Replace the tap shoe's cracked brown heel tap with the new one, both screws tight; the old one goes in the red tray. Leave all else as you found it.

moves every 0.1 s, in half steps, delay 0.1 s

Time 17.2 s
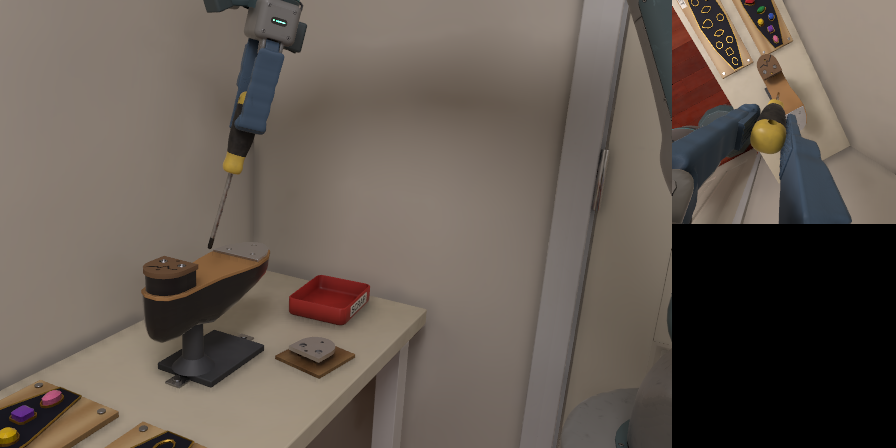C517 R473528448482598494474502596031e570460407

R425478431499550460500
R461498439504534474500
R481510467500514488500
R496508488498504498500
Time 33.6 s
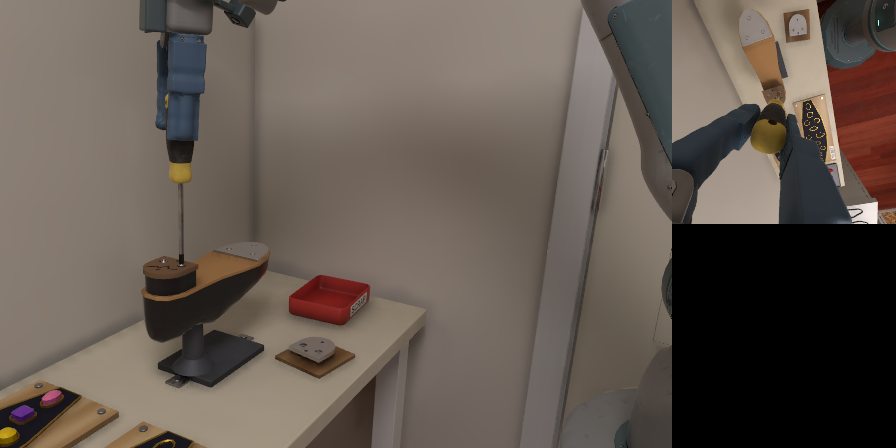C517 R461528425495600497556500417031e556464401

R511502512503378500500
R508502514502378499500
R505502517503378501500
R503502516502378502500
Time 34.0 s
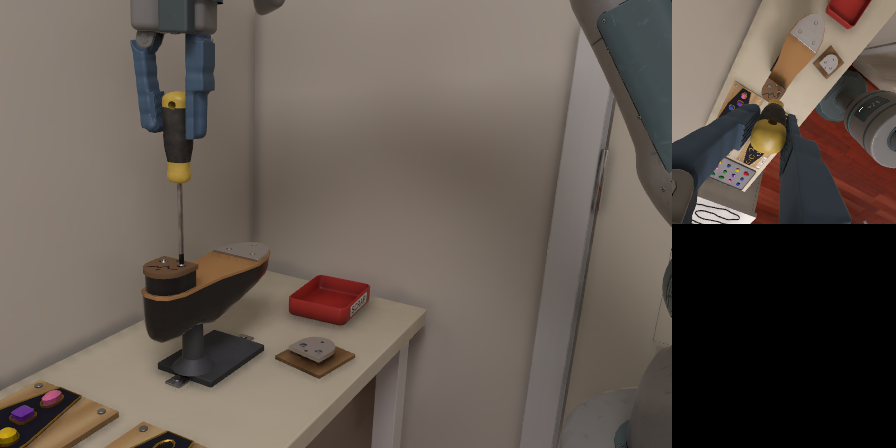C517 R463528428501600494600499492031e554466402

R499502516502378502500
R496502513502378501500
R496502511502386501500
R497502506501426501500
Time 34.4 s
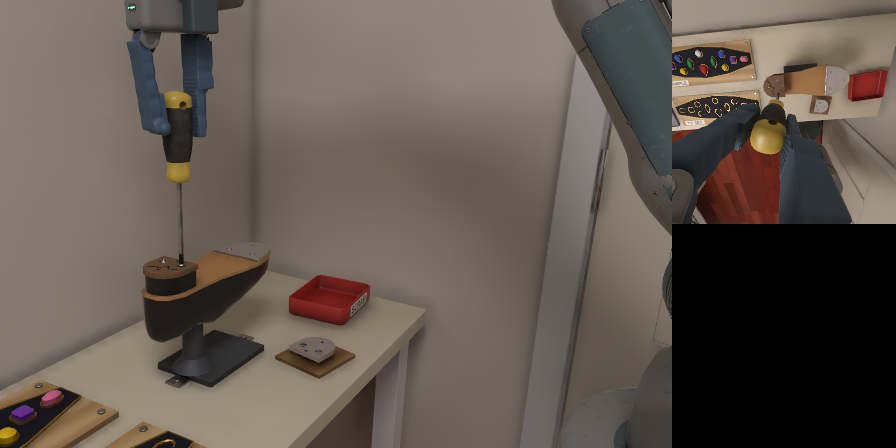C517 R462528431505600497569499572031e550468404

hold
R503502501
hold
hold
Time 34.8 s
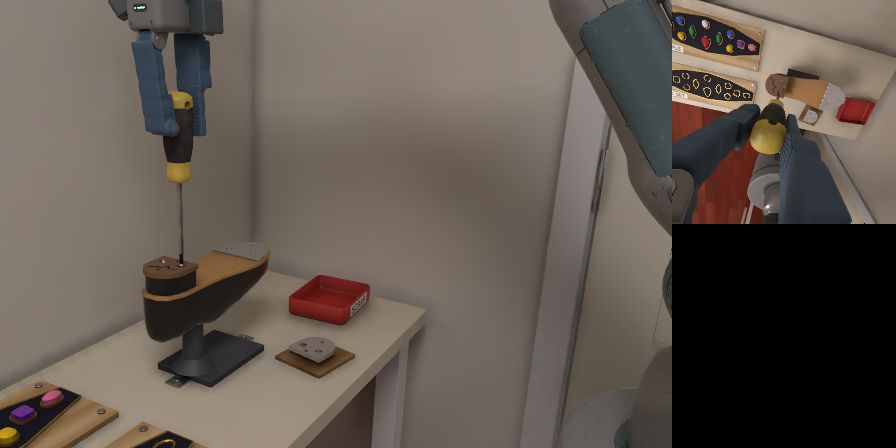C517 R462528431505600498552499585031e550468404

R503494501500502500500
R504488500500512500500
R509488495500550500500
R513490487498590501500
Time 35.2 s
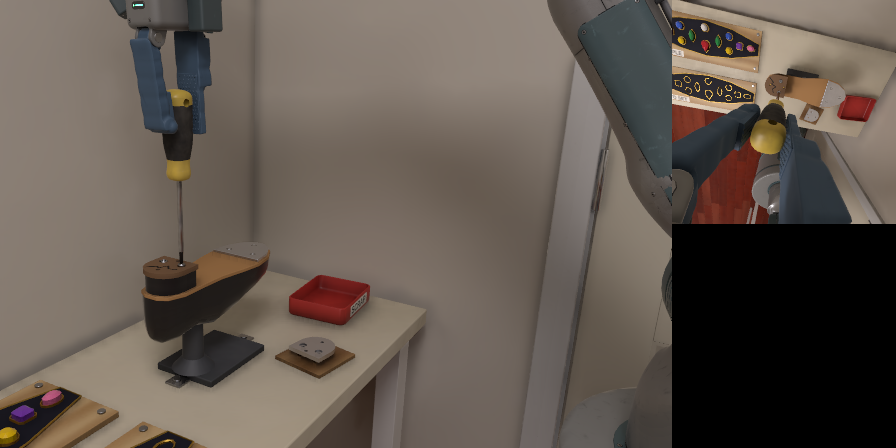C517 R462527431505600498559499581031e550468404

R513494484498612501500
R508496483500618500500
R502498481498620499500
R498498481498620500500
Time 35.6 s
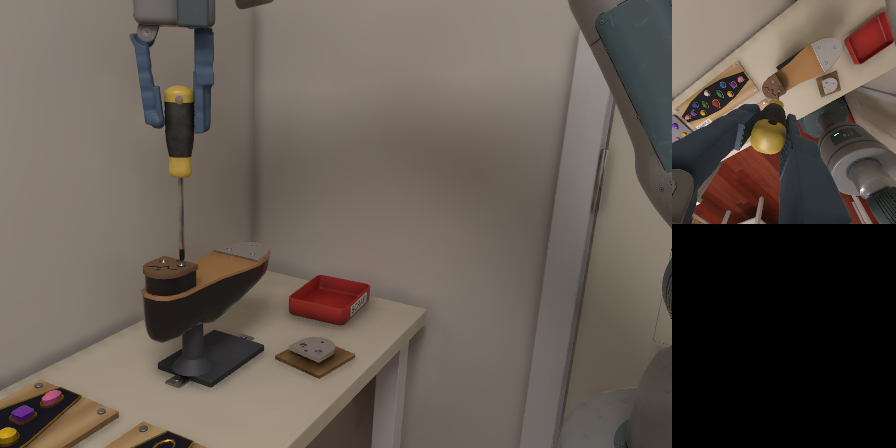C517 R464527427500600495600500500031e555465402

R496498484498620500500
R493496487498620500500
R490498489498620501500
R487496493498620501500
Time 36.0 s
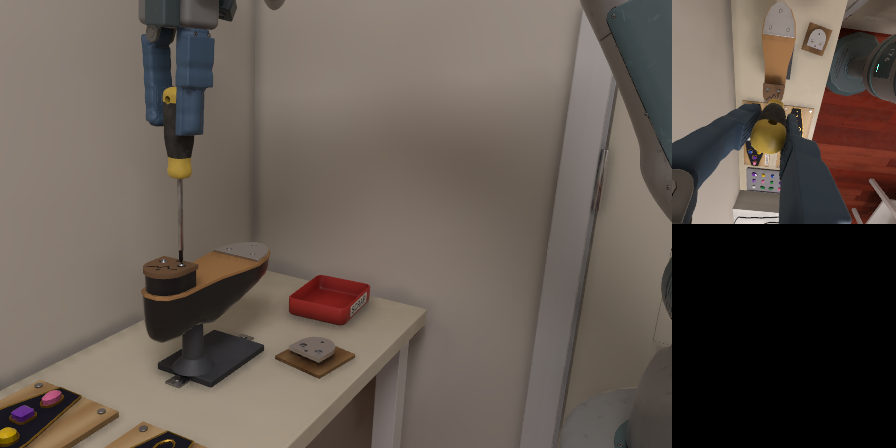C517 R462527425496600496571500430031e556464401

R485496496497620500500
R485496499497620501500
R485498504498620501500
R488498508500620502500
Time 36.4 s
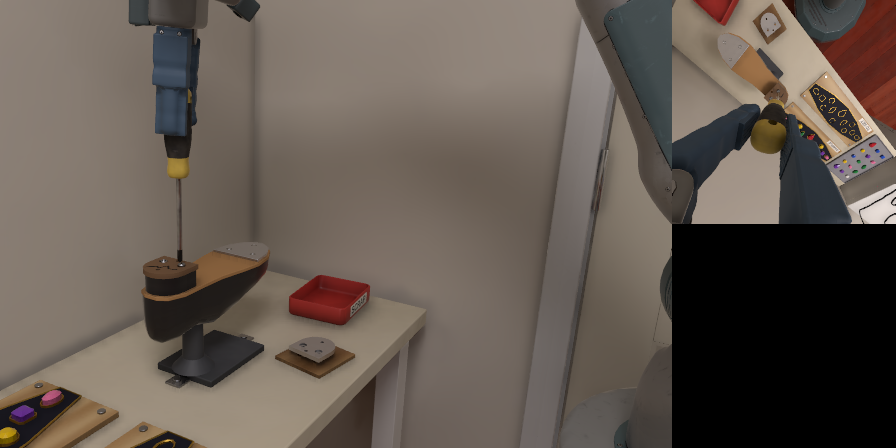C517 R458527424494600500490500400031e555465400

R490496512500620500500
R492496512498620501500
R495498516498622501500
R498496517500622503500
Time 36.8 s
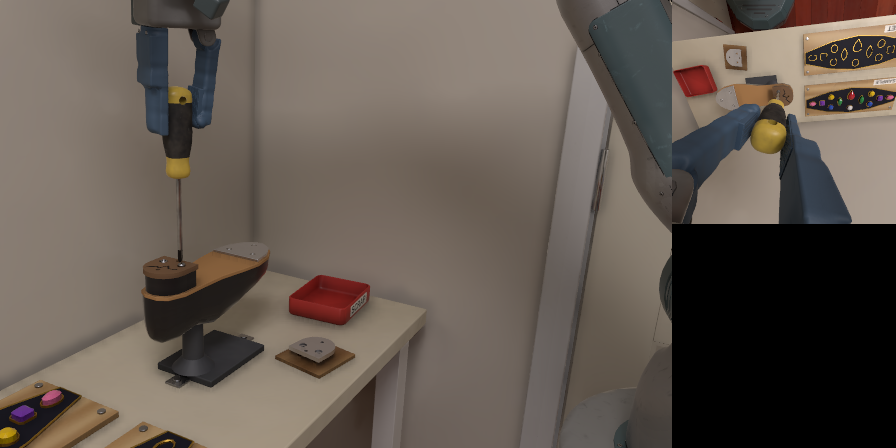C517 R455527426497600505416500445031e551467400

R504498518502620501500
R507496519502620501500
R511498517500620502500
R512498512500612502500
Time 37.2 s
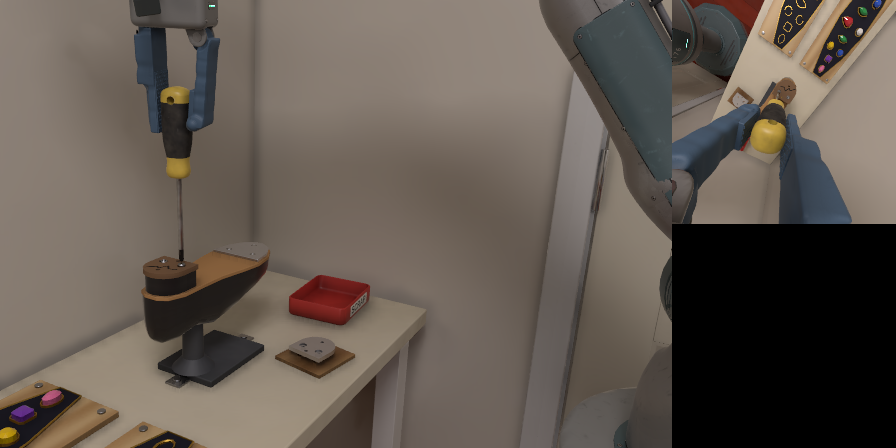C517 R456527430502600506405500531031e547470402

R511500506500570500500
R506502501500526500500
R503506500
R503506497500492500500
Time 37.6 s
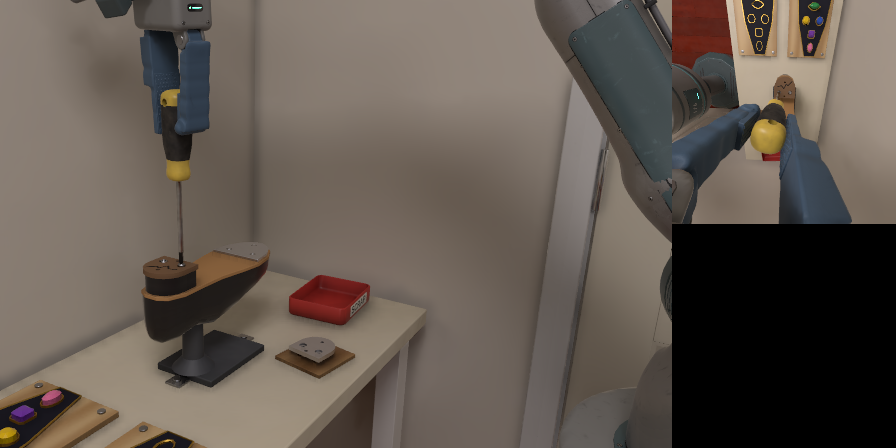C517 R457528431504600505427499568031e546470403

R499504493500450500500
R497502487500406500500
R497504483499384498500
R499504484499378498500
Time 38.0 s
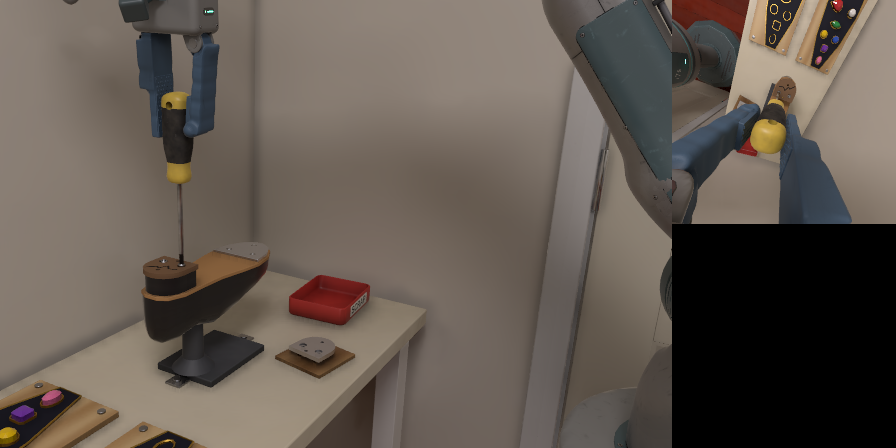C517 R456528429501600507404499529031e547469402

R502504484498378498500
R507504485498378498500
R511504487499378497500
R513502489499378497500
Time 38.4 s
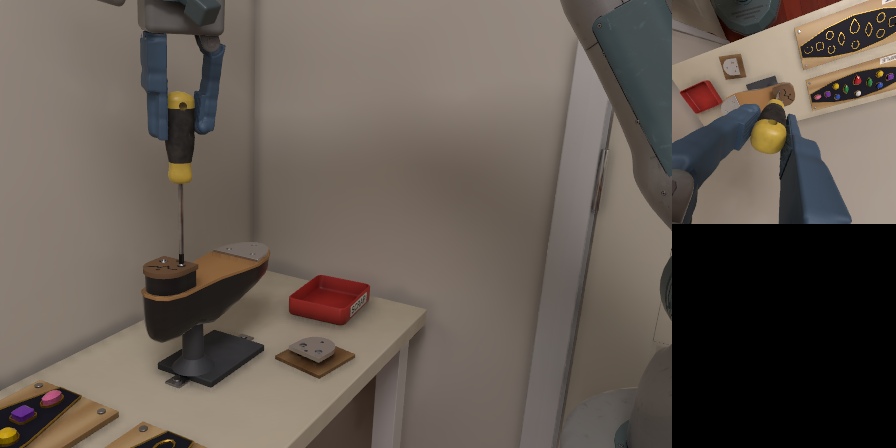C517 R456528426496600506418500443031e551467400

R515502492500378497500
R517502493501378497500
R518502497501378497500
R518502501502378498500
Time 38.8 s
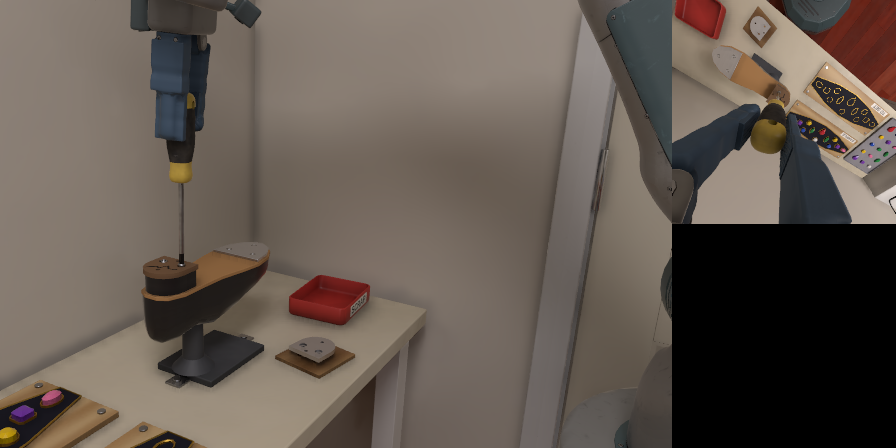C517 R459528424494600501493500400031e555465400

R518502505500378498500
R517502507502378499500
R515502510503378499500
R512502513503378500500
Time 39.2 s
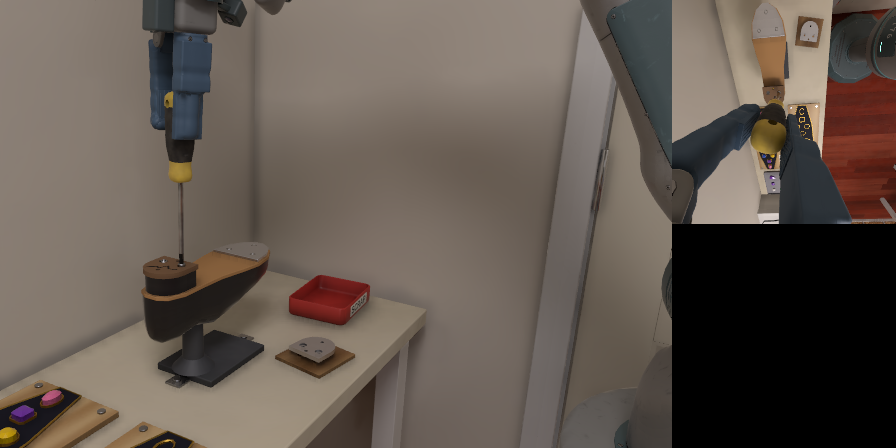C517 R462528426497600495581500441031e556465401

R509502516500378500500
R504502516503378501500
R500502514502378502500
R499502514502378502500
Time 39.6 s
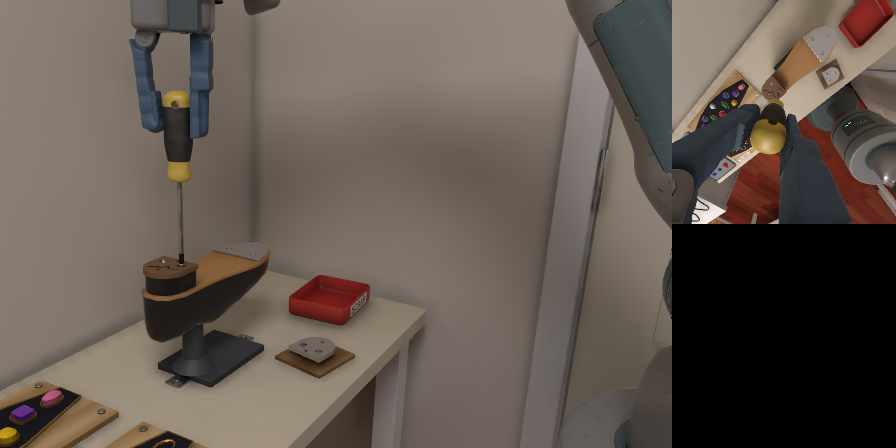C517 R463528429502600494599499515031e553466403

R496502513501378502500
R496502511501388503500
R498502506500428500500
R501502502500472500500
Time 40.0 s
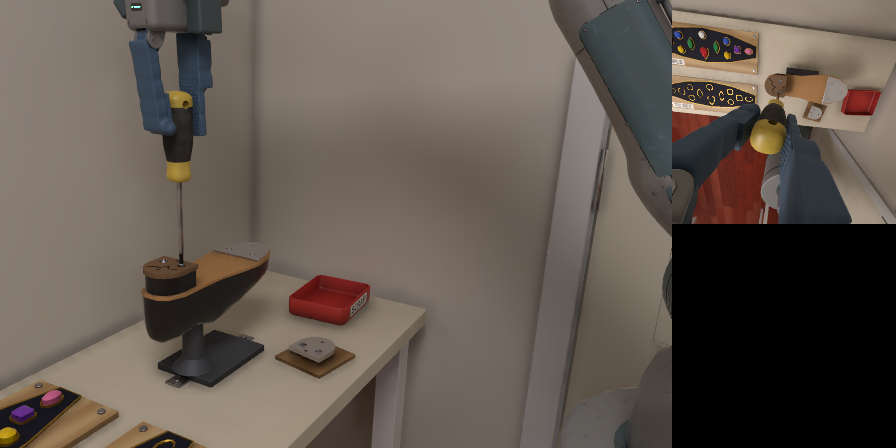C517 R462528431505600498556499583031e550468404

hold
hold
R504494500500502500500
R505488497500512500500
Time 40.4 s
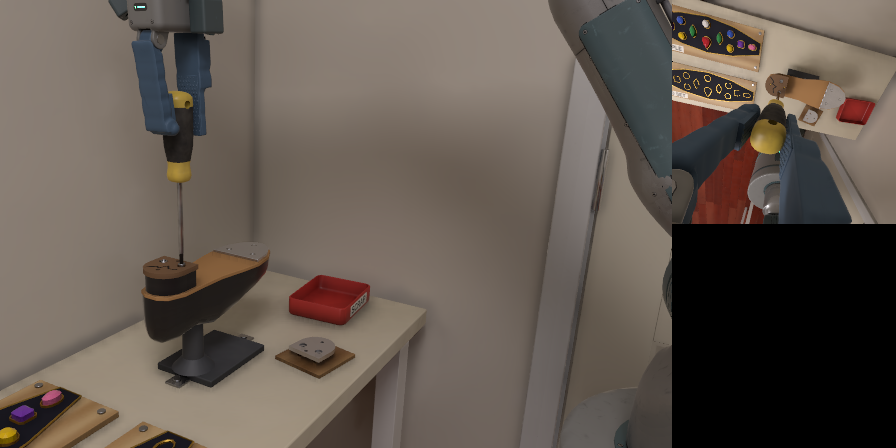C517 R462528431505600498552499585031e550468404

R510486494500550500500
R512492490498590501500
R511496486498612501500
R506498482498618499500
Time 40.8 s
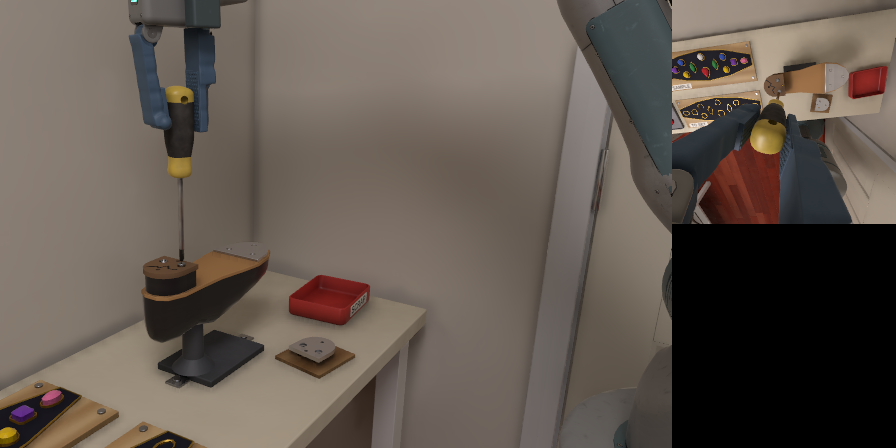C517 R464527429502600495590500544031e553466403

R502496481498620499500
R498498483498620500500
R496496484498620500500
R492496485500620500500
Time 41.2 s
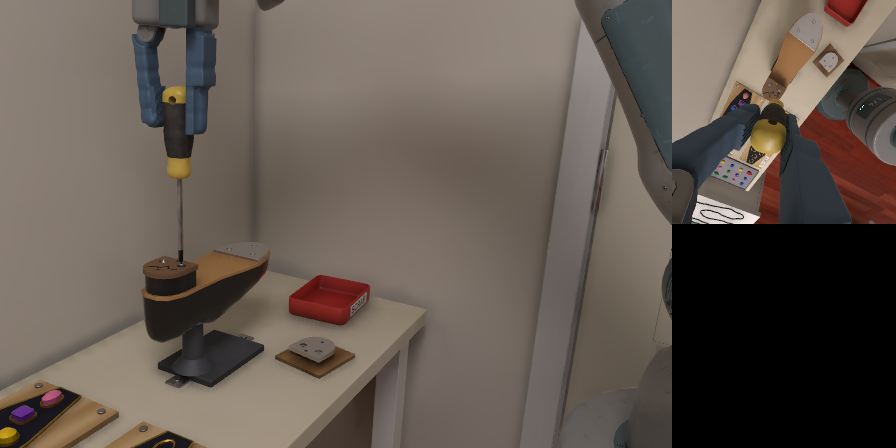C517 R463527426498600495595500468031e555465402

R490498489499620498500
R487498493497620500500
R485498496499620502500
R487496500499620502500
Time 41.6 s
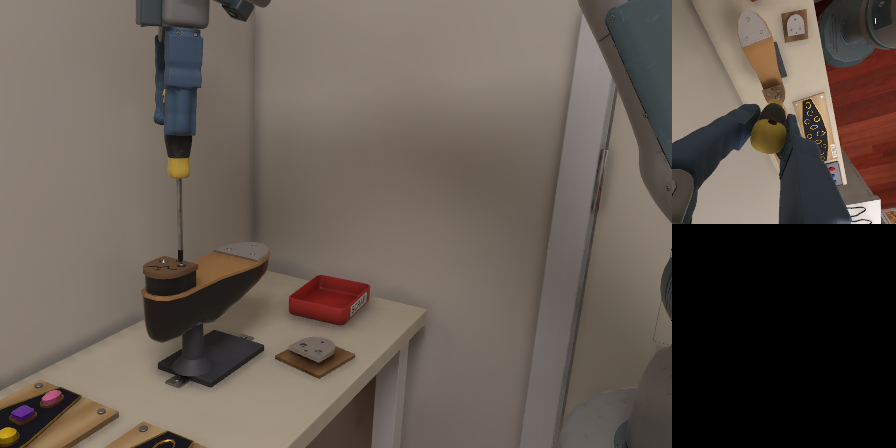C517 R460527424495600498534500406031e555465400

R487496503500622502500
R486496508498622502500
R488496511498620502500
R491498515499620503500
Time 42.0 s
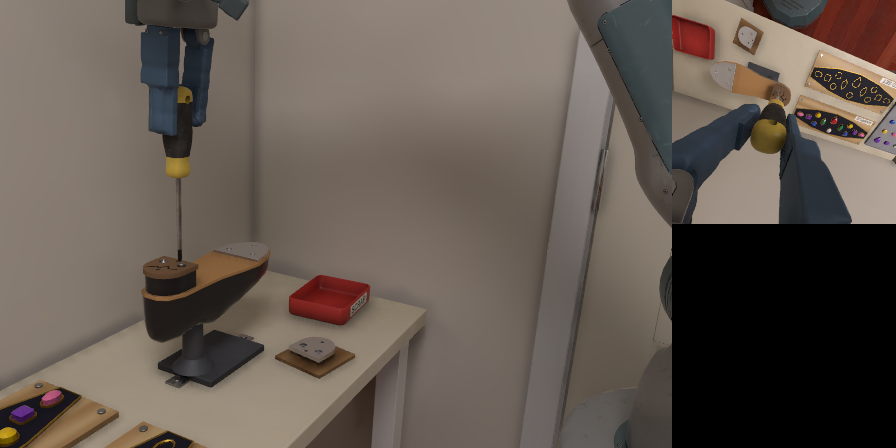C517 R457527425495600503448500415031e553466400

R495498516500620500500
R498496517499620502500
R504496518499620502500
R509496519501620502500
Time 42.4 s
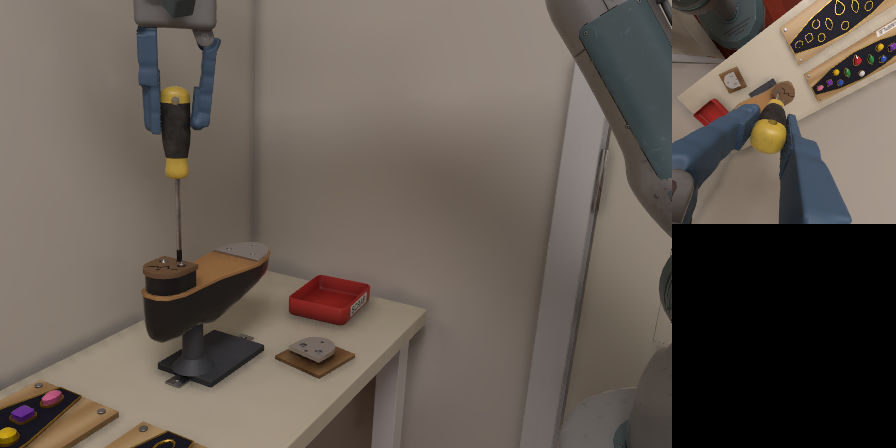C517 R455527428499600506401500487031e548469401

R511498517502620500500
R512498512500612500500
R509500507500572500500
R507502503
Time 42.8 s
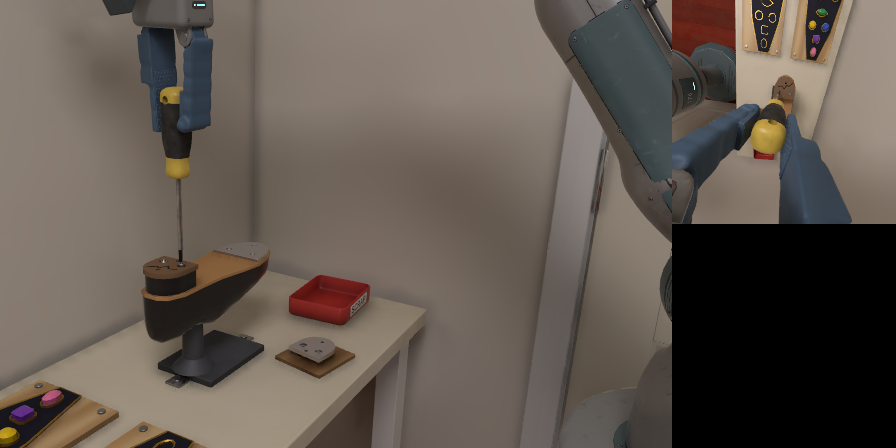C517 R457527431504600505424500564031e546470403

R504506499
R502508496500492500500
R499504493500452500500
R497502487500406500500
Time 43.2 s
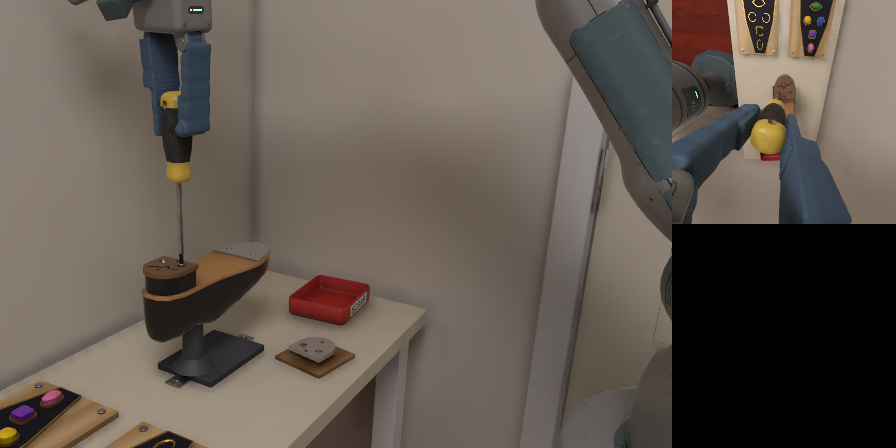C517 R457528431503600506418499557031e546470402

R497504483500382500500
R498504484499378498500
R502504486498378498500
R507504487498378498500
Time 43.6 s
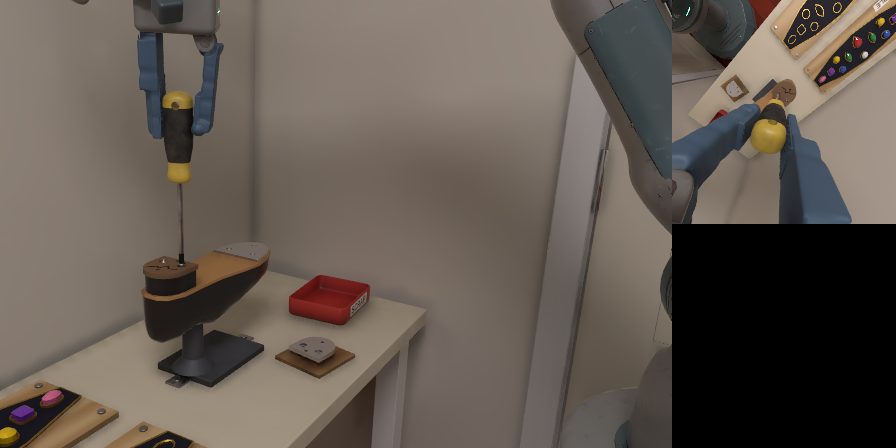C517 R456528428498600508401500484031e549468400

R511504487499378497500
R513504487499378497500
R514504491500378497500
R517502493500378497500
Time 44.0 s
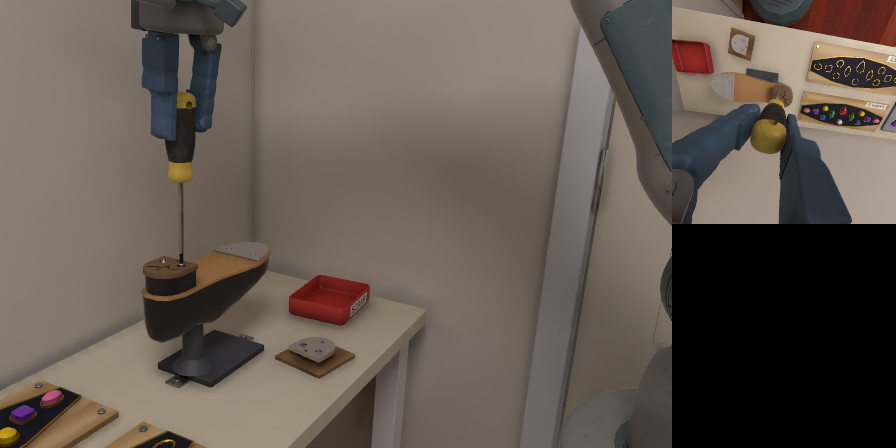C517 R458528425494600503461500408031e554465400

R518502497501378497500
R518502501502378500500
R518502505500378498500
R516502508501378498500
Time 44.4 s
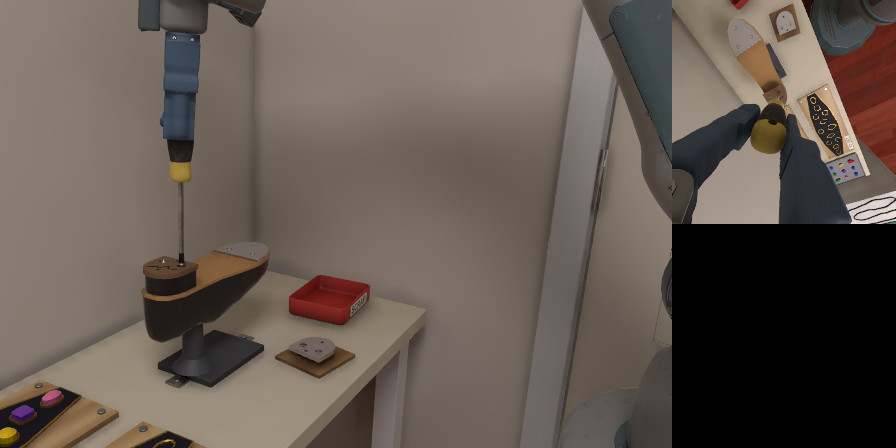C517 R461528424494600498537500407031e556464400

R515502510503380499500
R513502512503380500500
R508502514503378500500
R505502515502378499500
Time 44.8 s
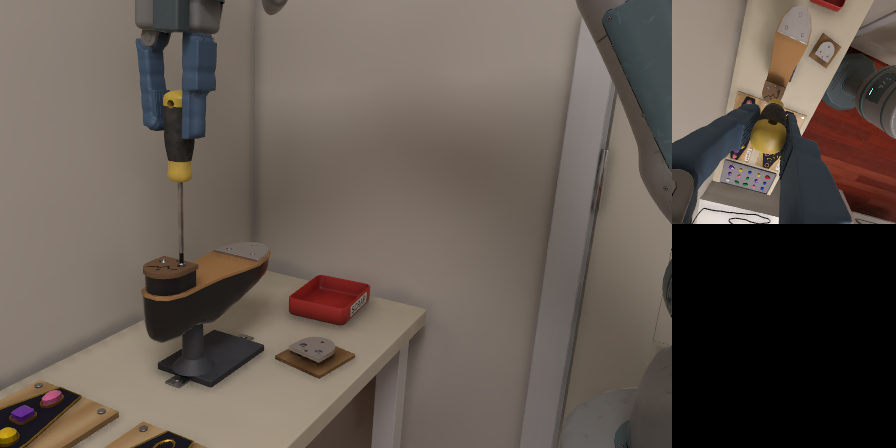C517 R463528427500600494598499481031e554466402

R501502516502378502500
R499502516502378502500
R496502513501378502500
R496502511501386503500
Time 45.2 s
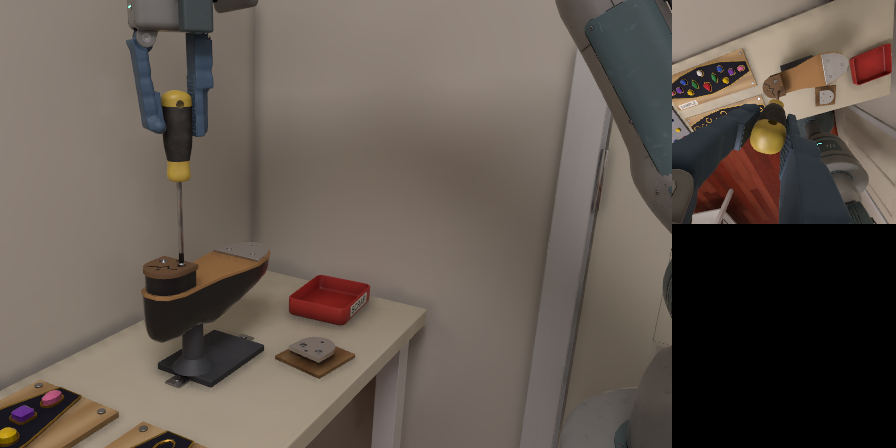C517 R463528430504600496583499556031e551467404

R497502506501428501500
R501502502500472500500
hold
hold
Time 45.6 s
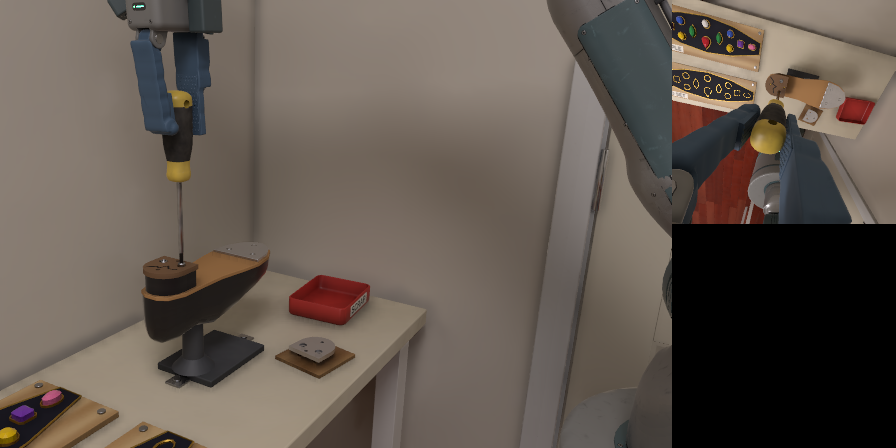C517 R462528431505600498552499586031e549469404

R504494500500502500500
R506488499500512500500
R510486494500550500500
R512492488498592501500
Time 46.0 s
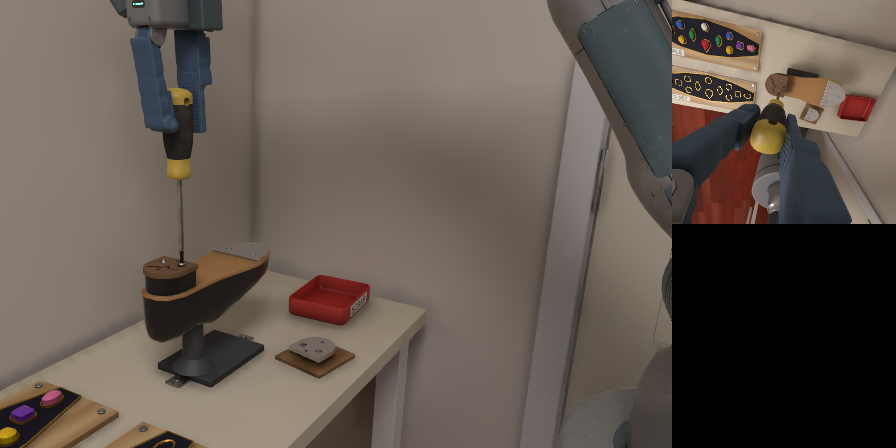C517 R462527431505600498559499581031e550469404

R511496486498612501500
R508498483500618500500
R502496481500620500500
R498496481498620500500
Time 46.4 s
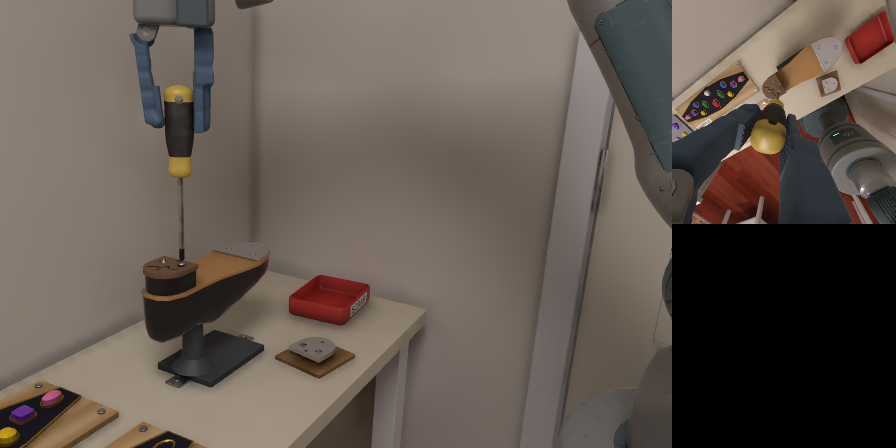C517 R464527427500600495600500500031e555465402

R496496484498620500500
R493496487498620500500
R490498489497620499500
R487498493497620500500
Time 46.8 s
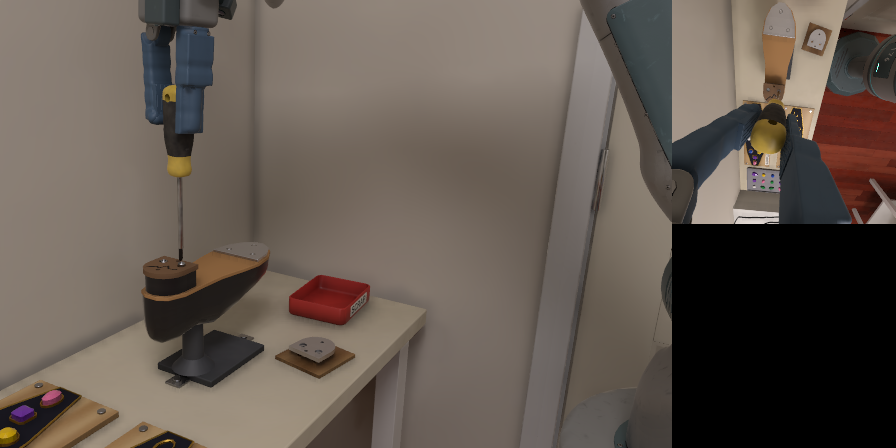C517 R462527424496600496571500430031e556464401

R485498496499620502500
R485498499499620502500
R487496503500620502500
R486496510498620500500
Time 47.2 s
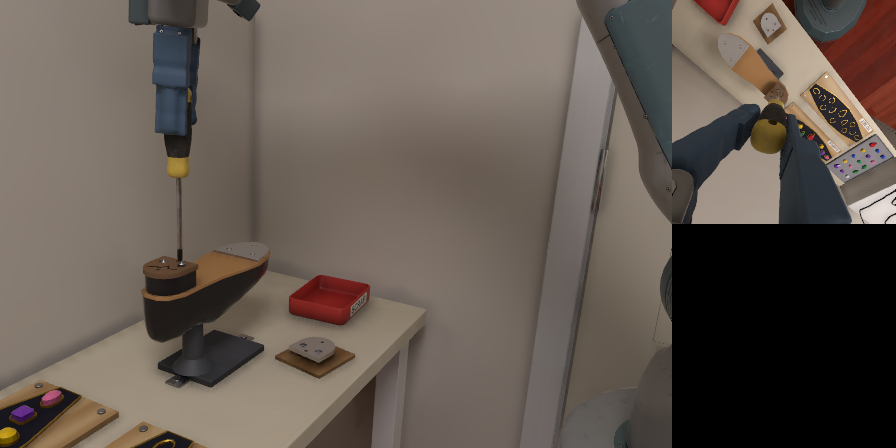C517 R458527424494600501490500400031e555465400

R488496511498620502500
R491498515499620503500
R496496515501620502500
R498496517499622502500
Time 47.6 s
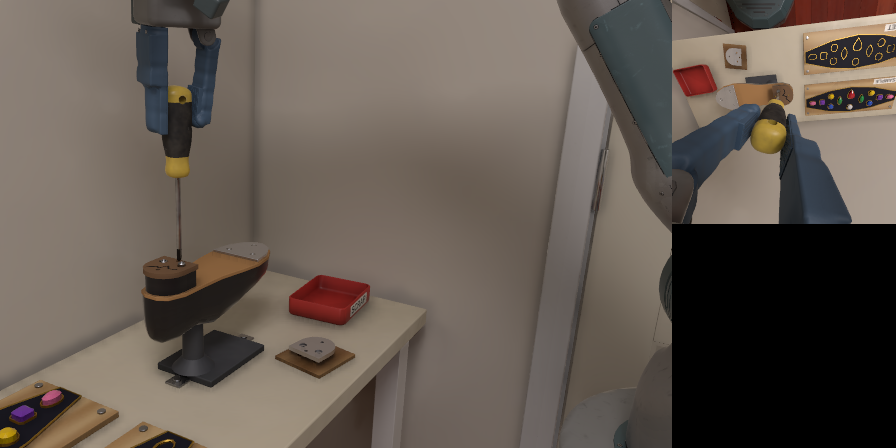C517 R455527426497600505416500445031e551467400

R504498518499622502500
R507496519499620502500
R511496515500620500500
R512498512500612500500
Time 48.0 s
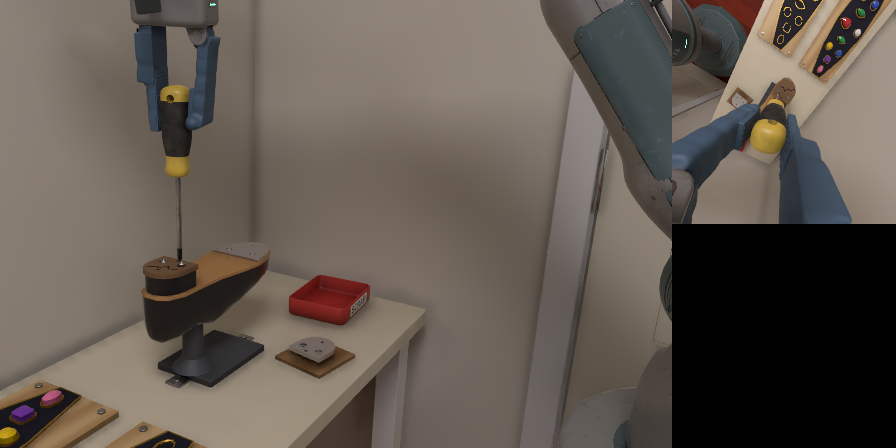C517 R456527430501600506405499531031e547470402

R510502509502570499500
R507504503503526500500
R505506496
R502506496500492500500
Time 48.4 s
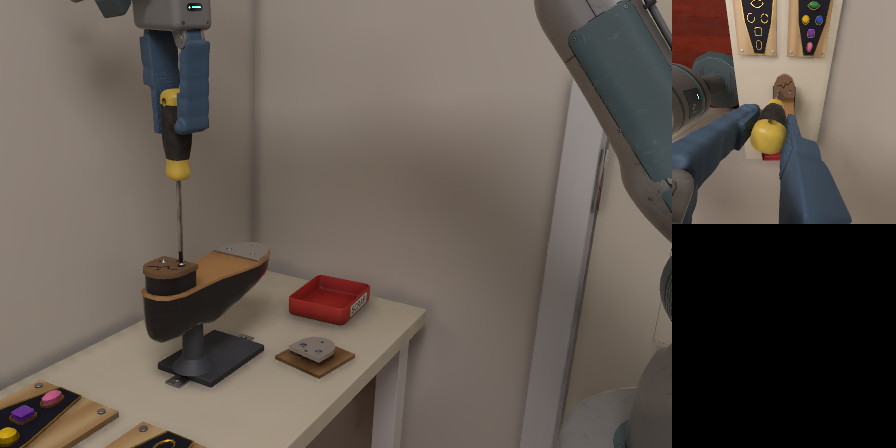C517 R457528431504600506427499568031e546471403

R498504494498450501500
R496504488497406500500
R498502485500384500500
R500504483499378498500
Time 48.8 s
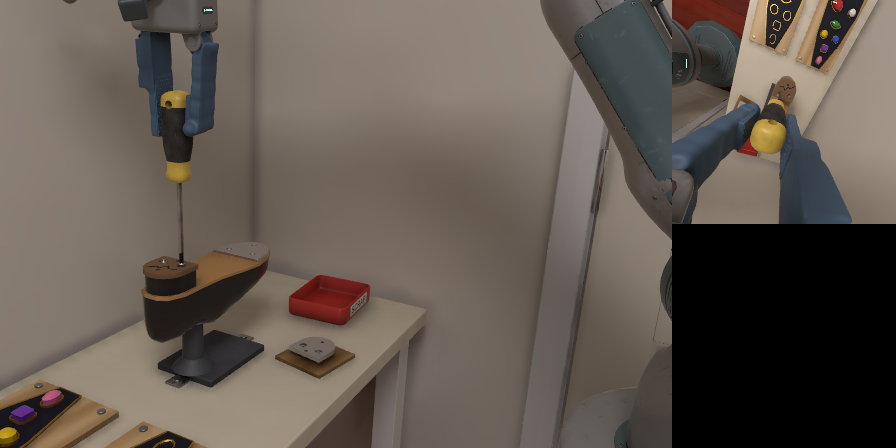C517 R456528429501600507404499529031e547470402

R504504485498378498500
R505504486498378498500
R511504487499378497500
R513502486499378497500
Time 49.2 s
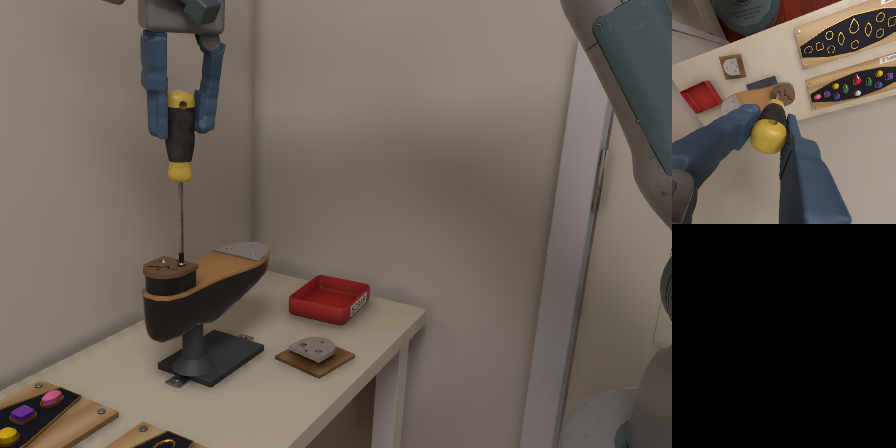C517 R456528426496600506418500443031e551467400

R515502489500378497500
R517502493500378497500
R519502498501378497500
R518502501502378498500
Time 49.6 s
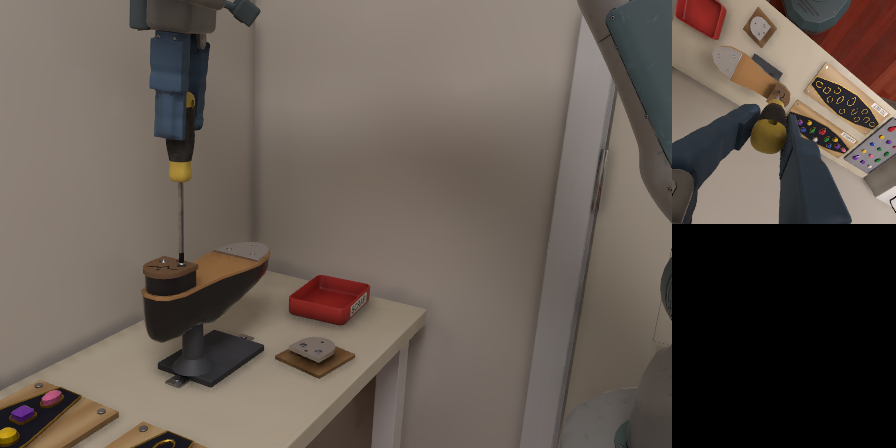C517 R459528424494600501493500400031e555465400

R518502505502378498500
R516502509502378499500
R514502512502378501500
R512502513503378500500
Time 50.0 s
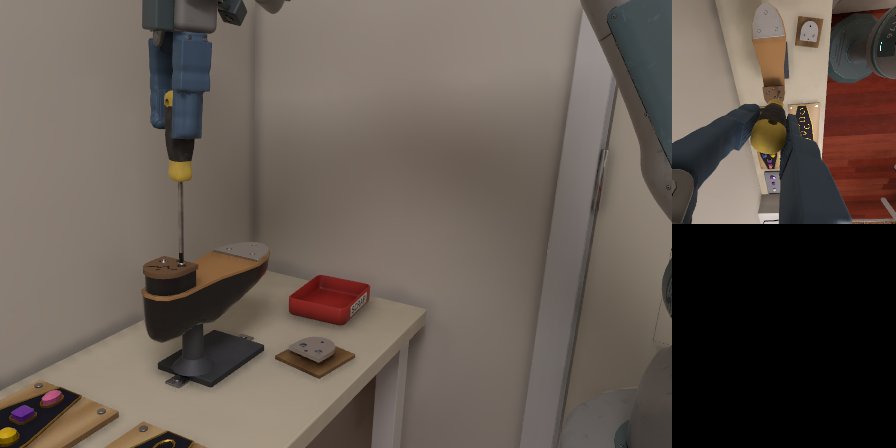C517 R462528426497600495580499441031e556465402

R508502514503378500500
R504502515503378501500
R501502516502378502500
R499502514502378502500
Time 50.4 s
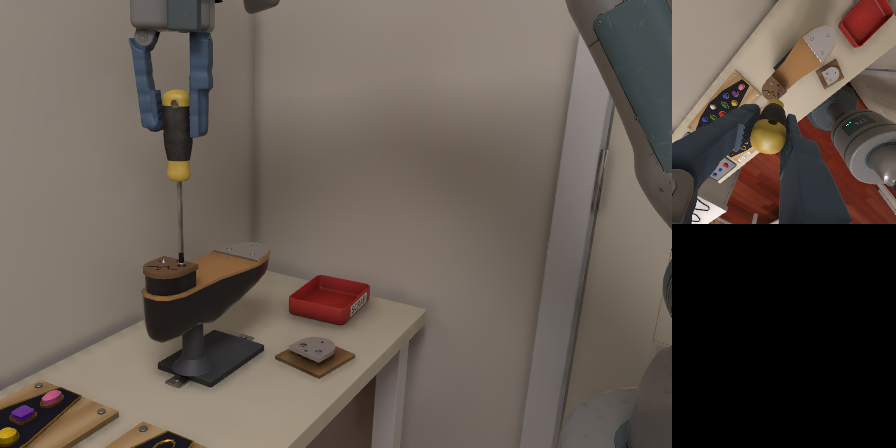C517 R463528428502600494599499515031e553466403

R496502513501378502500
R496502511502386501500
R496502507501428501500
R501502502501472502500
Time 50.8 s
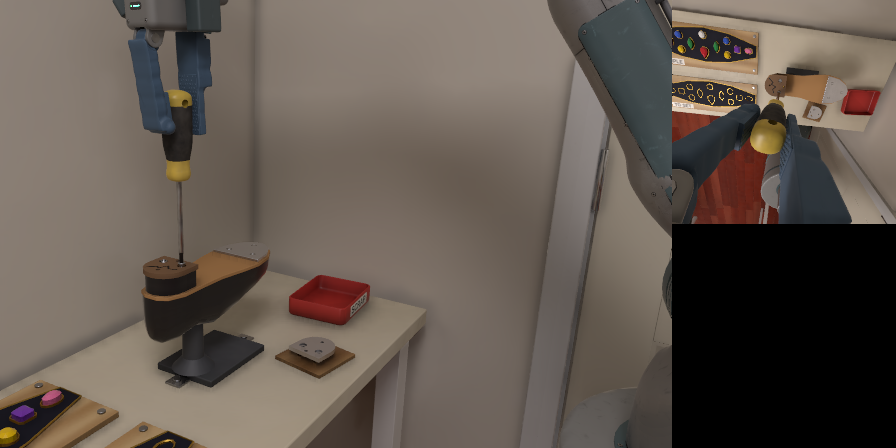C517 R462528431506600498556499583031e550469404

hold
hold
R503494501500500500500
R504488500500510500500
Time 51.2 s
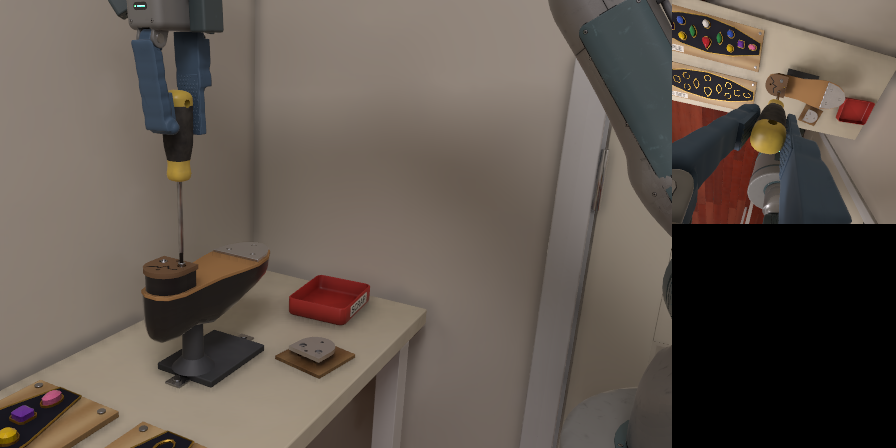C517 R462528431505600498552499586031e550469404

R508486493500550500500
R513490487498592501500
R513496484498614501500
R508498483500618500500
